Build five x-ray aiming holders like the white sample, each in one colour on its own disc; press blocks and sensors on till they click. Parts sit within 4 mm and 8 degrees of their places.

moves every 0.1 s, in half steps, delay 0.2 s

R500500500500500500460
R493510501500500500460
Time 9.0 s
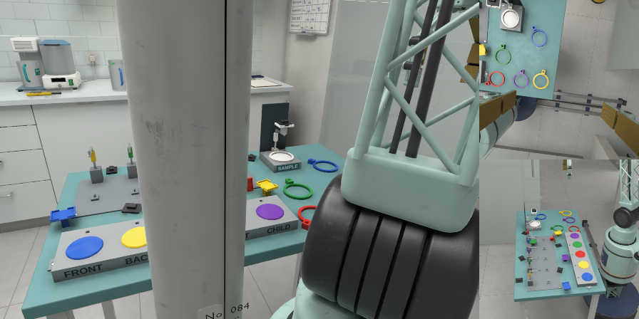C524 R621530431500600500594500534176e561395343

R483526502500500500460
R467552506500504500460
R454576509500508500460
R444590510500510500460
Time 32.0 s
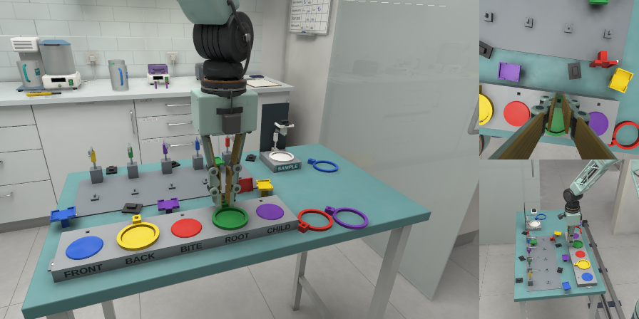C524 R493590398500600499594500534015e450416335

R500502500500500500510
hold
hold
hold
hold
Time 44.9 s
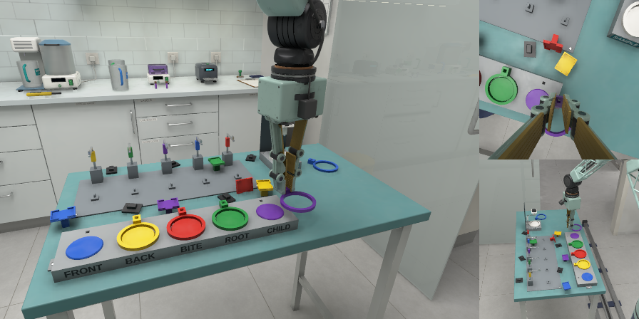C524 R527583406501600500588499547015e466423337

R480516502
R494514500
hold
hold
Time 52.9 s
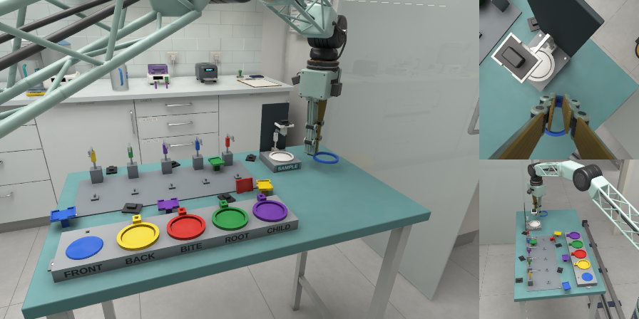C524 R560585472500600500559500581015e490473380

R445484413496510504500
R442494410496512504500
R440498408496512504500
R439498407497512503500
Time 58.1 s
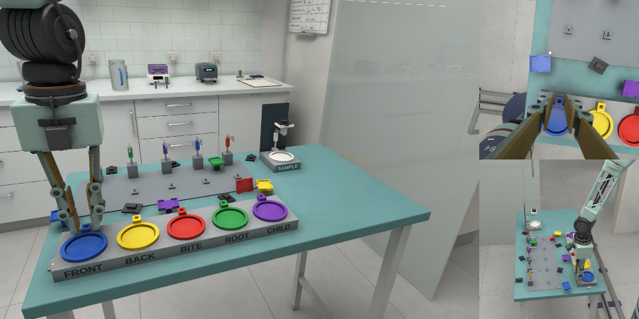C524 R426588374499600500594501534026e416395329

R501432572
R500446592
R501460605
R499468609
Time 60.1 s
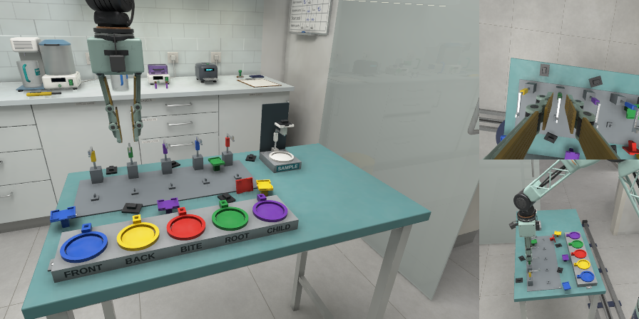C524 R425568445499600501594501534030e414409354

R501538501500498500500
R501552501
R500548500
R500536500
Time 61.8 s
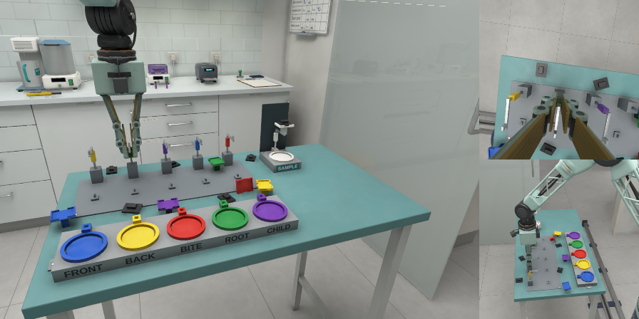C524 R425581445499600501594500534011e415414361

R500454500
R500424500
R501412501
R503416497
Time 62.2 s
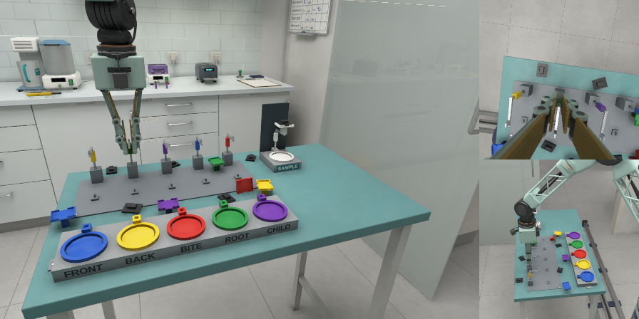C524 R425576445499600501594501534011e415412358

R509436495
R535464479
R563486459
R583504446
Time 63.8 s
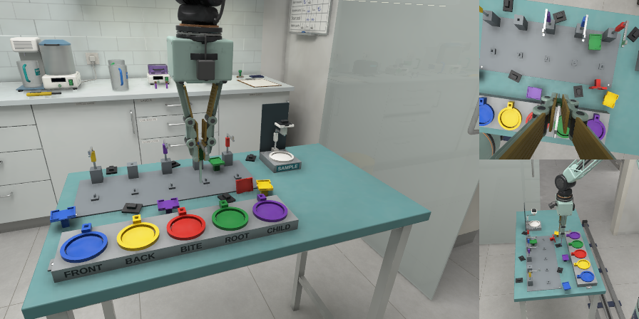C524 R482566409497600502594502534011e441402332

R526506484
R510502493
hold
hold
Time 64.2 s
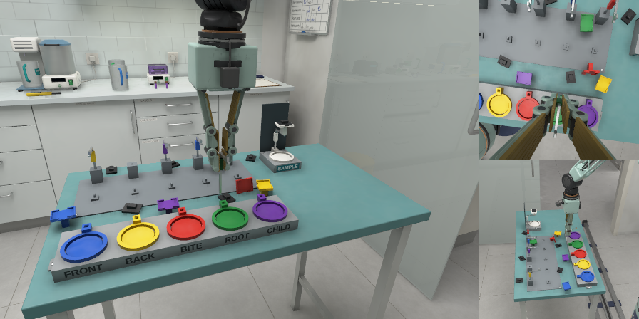C524 R492568402498600501594501534011e446402330

R500500500
R501500499
R503504492
R505510485
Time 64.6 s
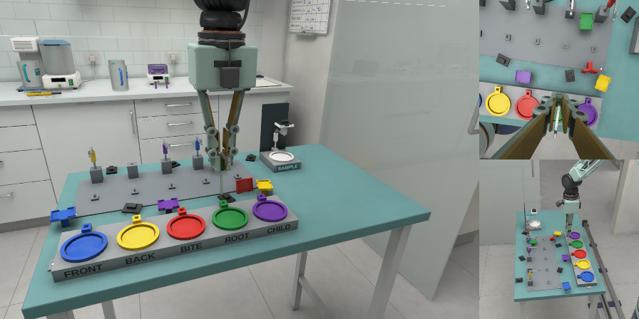C524 R492568402499600500594501534011e446402331

R506512483501498499500
R505510485
R502506490500500500500
R502506496
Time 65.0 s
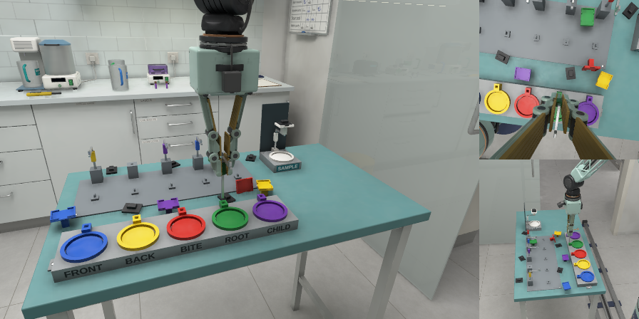C524 R493570400499600500594501534011e447402330

R501510499
R500514500
R500516500
R500518500
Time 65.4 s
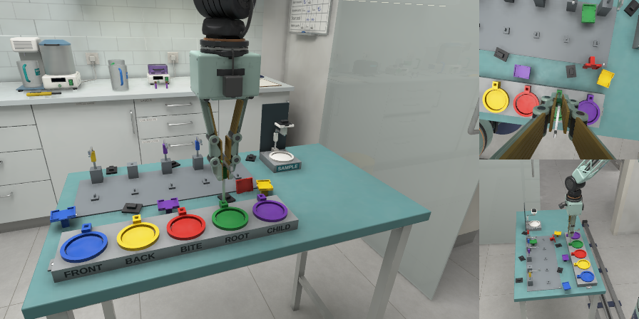C524 R494572398499600501594501534011e448402330

R500520500
R499524499
R500524500
R500522500
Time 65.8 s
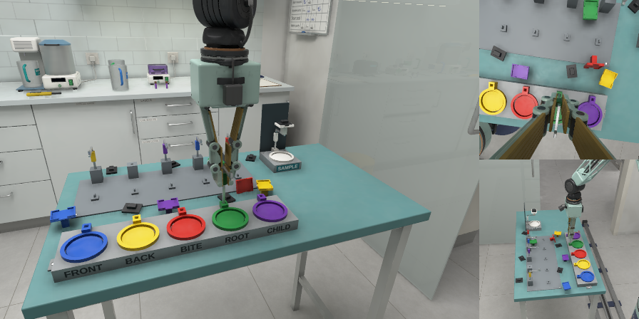C524 R494576398499600500594501534011e449404332

R500516500
R500512500
hold
hold
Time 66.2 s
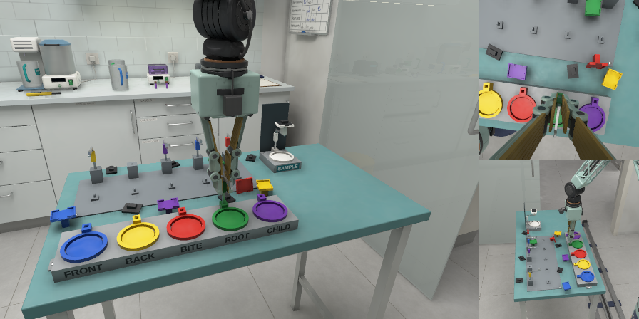C524 R493580398499600500594501534011e451406335

R500502500500500500515
hold
hold
hold
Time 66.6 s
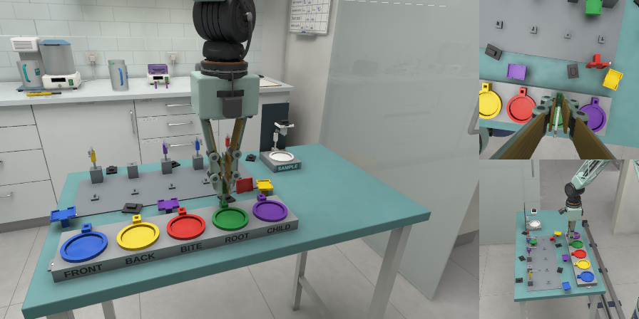C524 R493581398499600501594500534017e451406335

R500496500
R500482500
R500462500500500500504
R500440503
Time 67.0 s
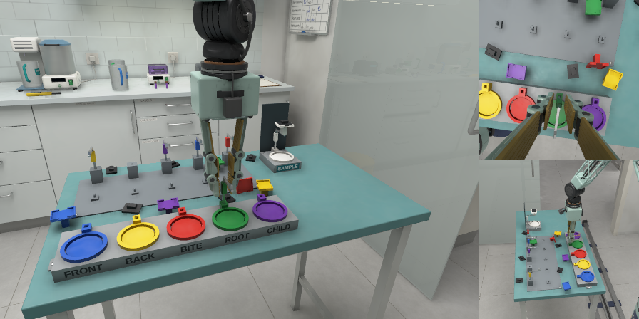C524 R493581398499600500594501534026e451406335

R501428510500500500500
R500434538
R500454568
R500478592
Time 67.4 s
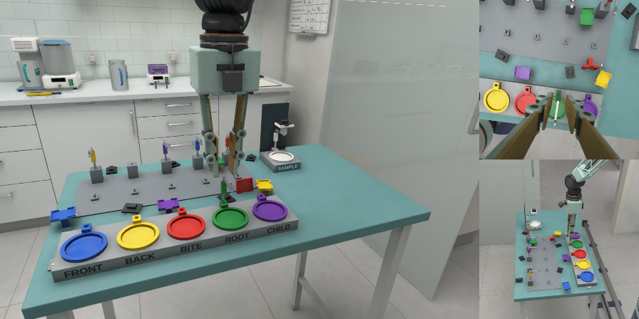C524 R493567400500600501594500534030e447402329

R500492600
R498504607
R499506606
R499504606
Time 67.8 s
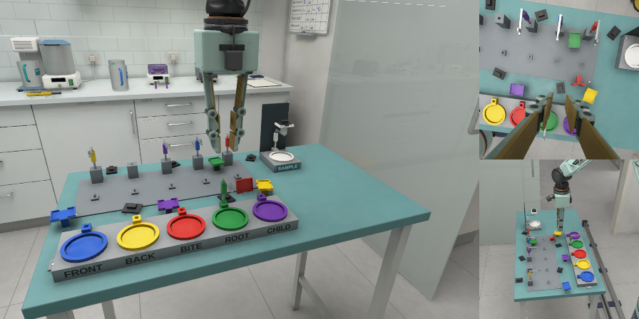C524 R494562416500600500594500534030e446405336

R499504606
R498506607
R499506606
R500508603
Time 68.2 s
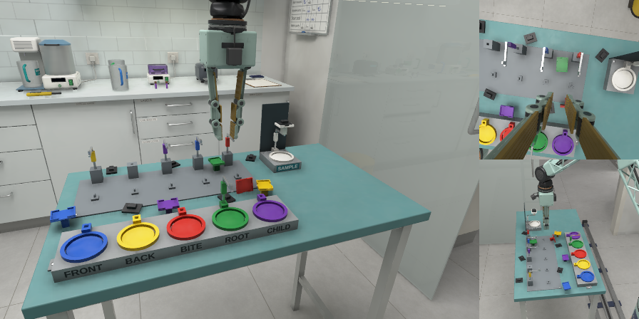C524 R493563441499600499594501534030e448415351

R500510598
R499516582
R499522564
R500522538
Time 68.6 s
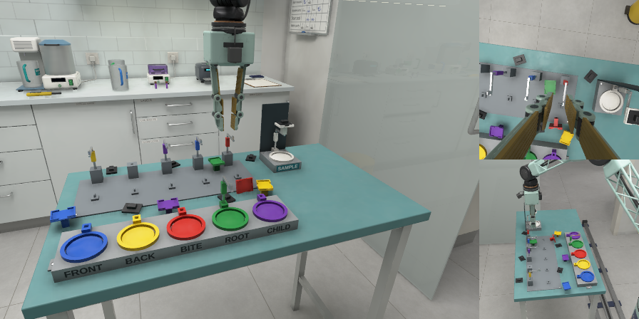C524 R493564462499600499594501534030e450426365

R501520518
R501512504
hold
hold
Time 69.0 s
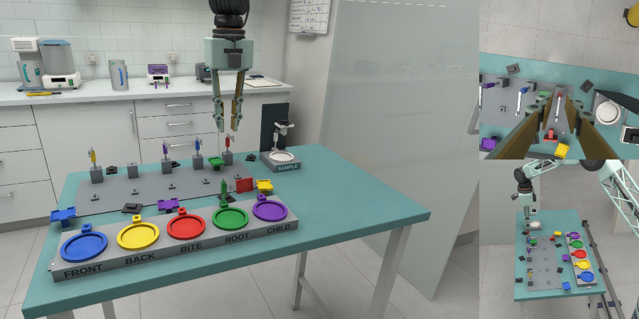C524 R493568470499600500594501534030e450433372

R499500499
R500504500
R500518500
R500538503
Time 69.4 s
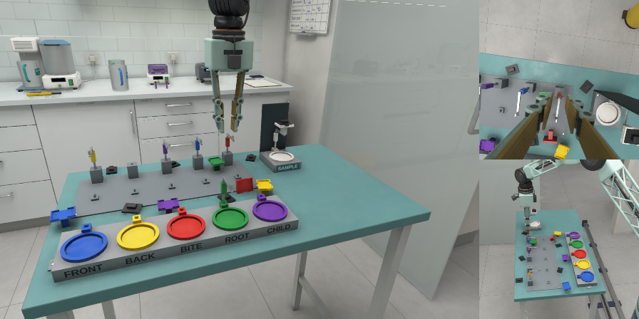C524 R493568469499600501594500534030e450433372

R500550503
R500548500
R500536500
R500522500503500500477
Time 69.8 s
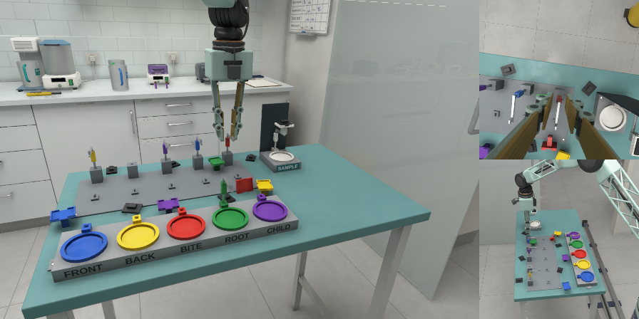C524 R493577470499600500594501534030e451435374

hold
R500502500
hold
R500502500
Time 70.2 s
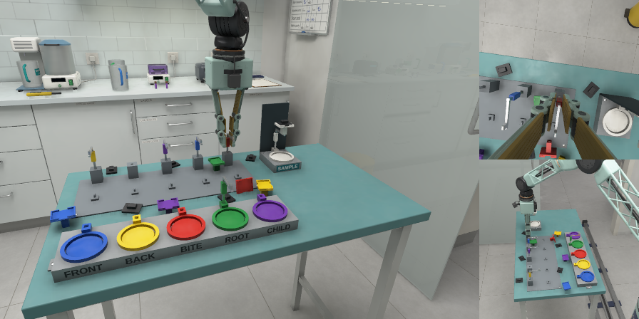C524 R493581470499600502594500534011e452437375

hold
hold
R500502500500500500504
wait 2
R500480500
R500456500
R500424500
R500412500
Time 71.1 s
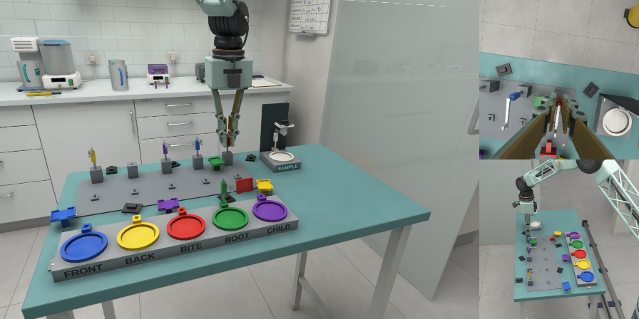C524 R493580470499600502594500534011e452436375

R500416497
R499434490
R489466461
R478486428
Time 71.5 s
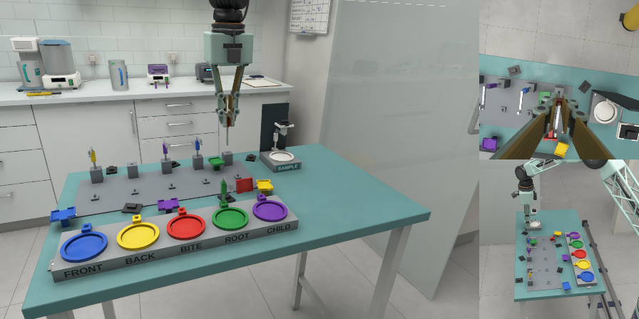C524 R493562470500600502594500534011e449430369

R470502405
R468510397
R467516395
R465516394494500503500
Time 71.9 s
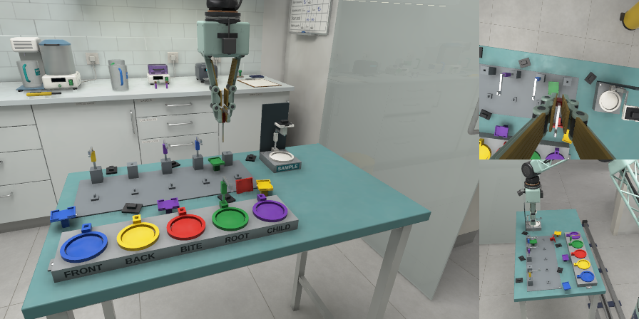C524 R489558456500600503594499534011e446419358

R465516394
R465516394
R467516395
R467514395
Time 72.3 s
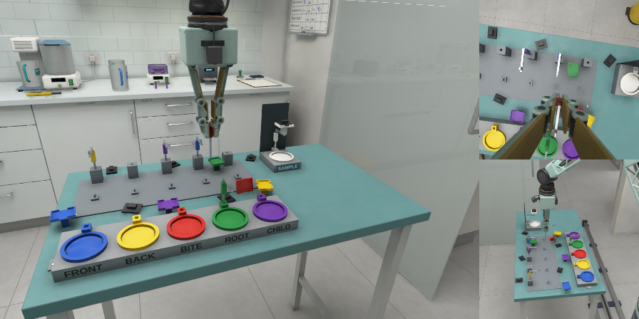C524 R482562434500600503594499534011e441408344

R468516397
R468514399
R471514412
R478510431
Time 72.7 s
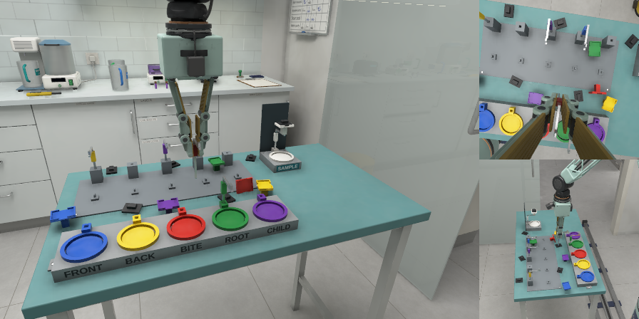C524 R475565411500600503594499534011e436400331

R485508454
R490504471
R496502487
hold
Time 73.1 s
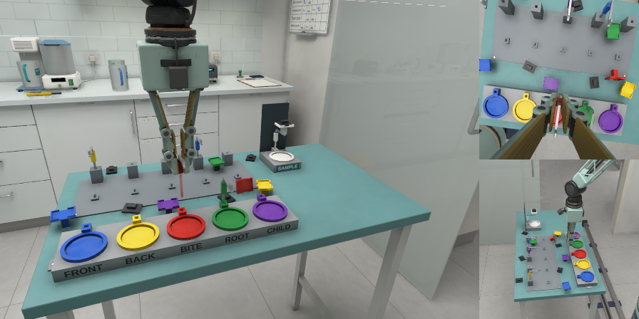C524 R470567395500600503594499534011e433395323

hold
hold
R503508492
R505514485
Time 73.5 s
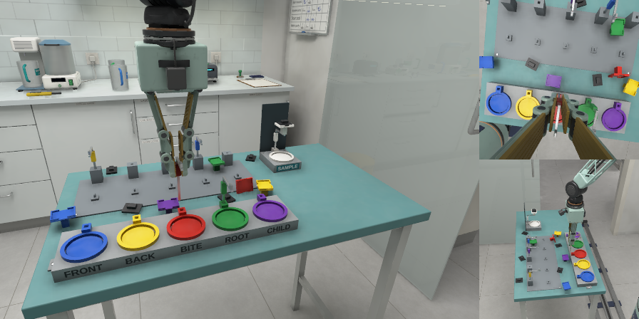C524 R469568394499600501594501534011e433395323

R506514483
R506508486
R503508492
R502508496
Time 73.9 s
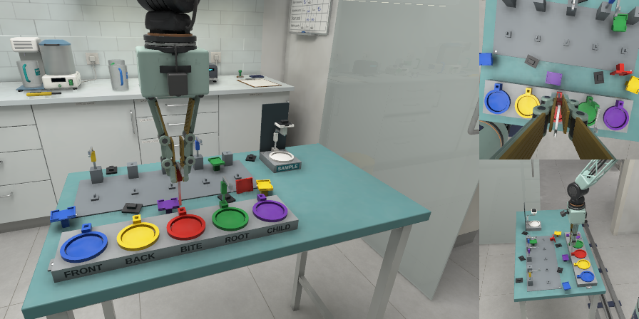C524 R470570391499600501594501534011e434396322

R500510497
R500512500
R500516500
R500518500
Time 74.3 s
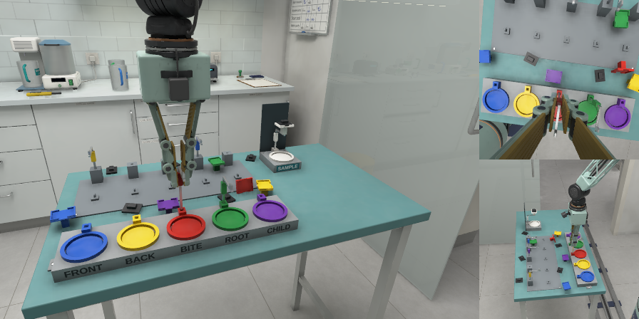C524 R471572390499600501594501534011e435396323

R500520500
R500522500
R500524500
R499524499
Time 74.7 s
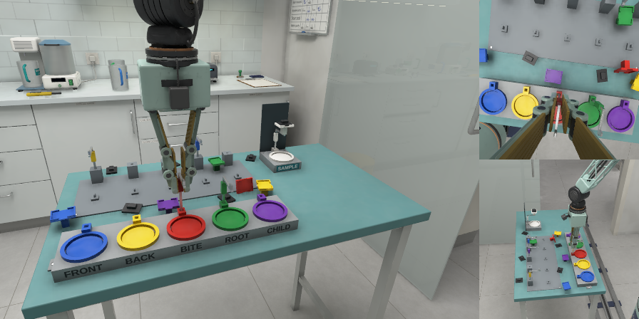C524 R471576390499600501594501534011e437398326

R499518499
R499510499
hold
hold
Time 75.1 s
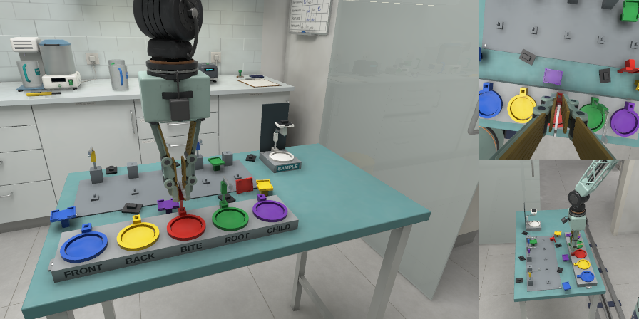C524 R471581390499600502594500534011e438399329

R500504500499500501515
hold
hold
R500500500
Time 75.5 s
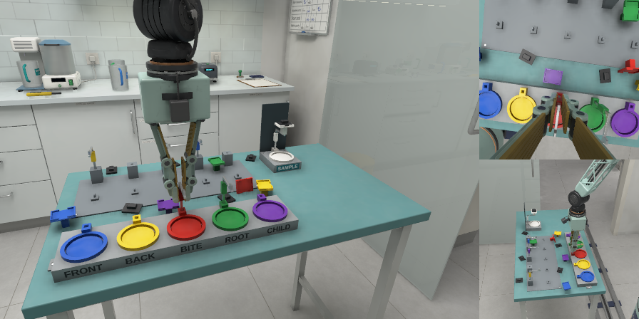C524 R471581390499600501594500534011e439399329

hold
hold
R500490500
R500474500
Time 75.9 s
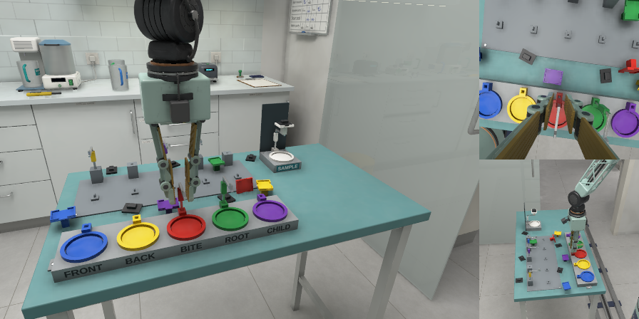C524 R471581390499600501594501534026e439400329

R500450500500500500504
R501430504
R500430524
R499444555
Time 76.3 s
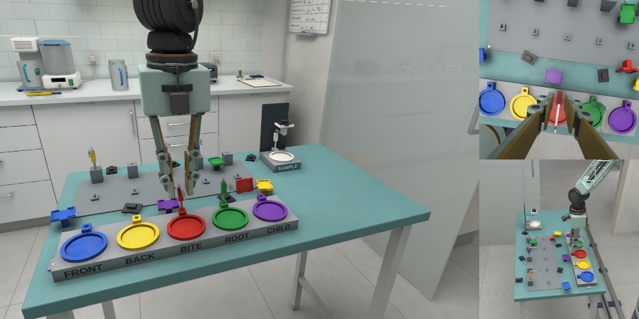C524 R471575390499600501594500534026e437397325

R500468584
R500486598
R501500605
R501504608
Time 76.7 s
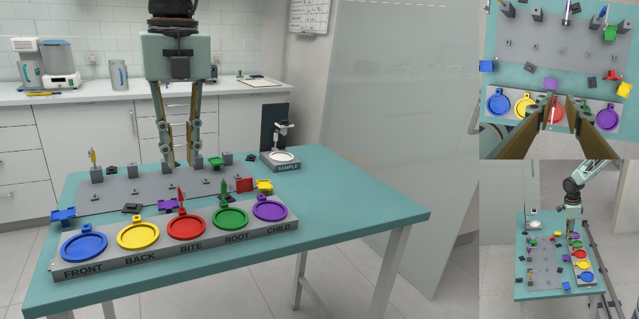C524 R471563400499600501594500534030e433396324

R501504608503502500500
R499504606
R499504606504500502500
R501506608
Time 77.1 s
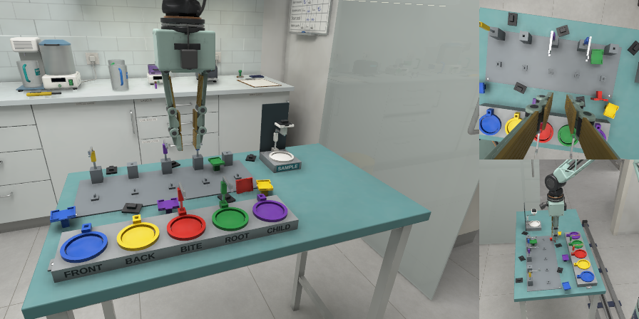C524 R471563419499600499594501534030e435403339

R501508605
R501506602
R499510591
R501520572
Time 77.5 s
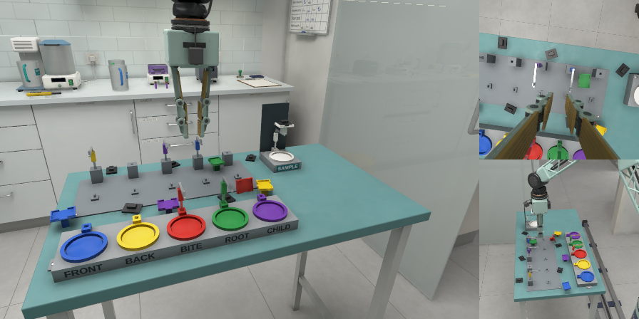C524 R471563445498600499594502534030e437413354

R501524548
R500522527
R499516511
R500508503
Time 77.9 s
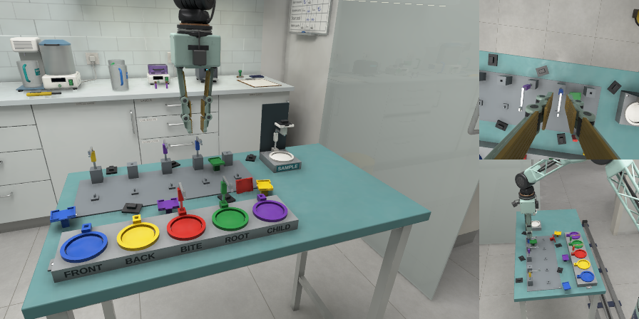C524 R471566460498600499594502534030e438422365

hold
hold
hold
R500520500
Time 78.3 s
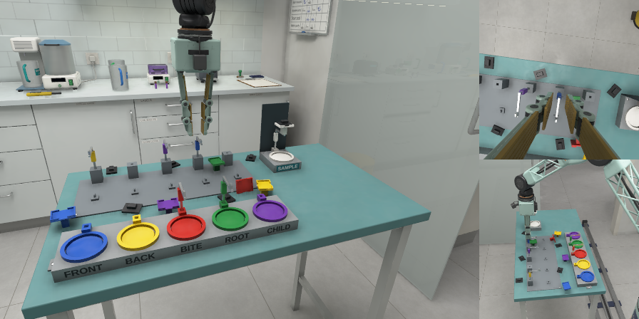C524 R471568461498600501594502534030e438423366

R500538500
R500552503
R499548501
R499536501
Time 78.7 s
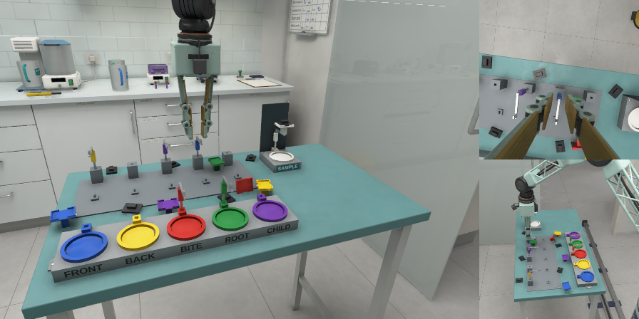C524 R471572461498600501594501534030e439424367

R499520499500500500477
R500510500
hold
hold
